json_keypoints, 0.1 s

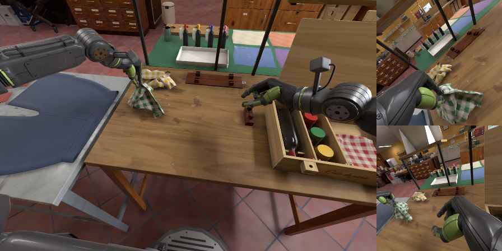R 504 -110 195, 0 81 -58, 100 -2 -2, 12, tips 15 28 124, 15 67 125, 7 44 74, -10 40 66, -21 39 59. L 607 280 142, 4 -4 -100, -98 19 -5, 0, tips 15 -38 126, 17 -52 126, 6 -45 63, -10 -43 56, -22 -42 51. Base. Head 8 50. Camera 99 11 529, 63 9 -77, 14 -99 0
{"right": {"points": [504.0, -207.8, 264.3, 488.3, -109.8, 194.9, 520.7, -110.3, 194.4], "thumb": [14.6, 27.6, 124.3], "index": [14.7, 66.7, 125.3], "middle": [6.6, 43.6, 74.3], "ring": [-9.9, 40.1, 65.8], "little": [-21.1, 39.2, 59.3]}, "left": {"points": [602.8, 285.3, 261.5, 597.5, 282.1, 141.3, 617.1, 278.3, 142.2], "thumb": [14.8, -38.3, 125.6], "index": [17.1, -51.9, 125.8], "middle": [6.1, -44.5, 63.1], "ring": [-10.0, -42.7, 56.1], "little": [-21.7, -41.9, 50.9]}, "base": [0.0, 0.0, 0.000], "head": [0.141, 0.873]}

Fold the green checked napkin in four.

{"right": {"points": [503.8, -207.8, 264.4, 488.1, -109.9, 195.0, 520.5, -110.4, 194.5], "thumb": [14.6, 28.1, 124.5], "index": [14.3, 66.8, 125.3], "middle": [6.6, 43.4, 73.8], "little": [-21.6, 39.3, 59.0]}, "left": {"points": [598.0, 280.9, 287.9, 590.7, 269.9, 168.2, 610.3, 266.4, 169.0], "thumb": [17.3, -61.3, 116.6], "index": [20.5, -31.2, 116.9], "middle": [6.1, -44.6, 63.0], "ring": [-10.1, -43.0, 55.9], "little": [-21.4, -41.9, 50.8]}, "head": [0.142, 0.873]}
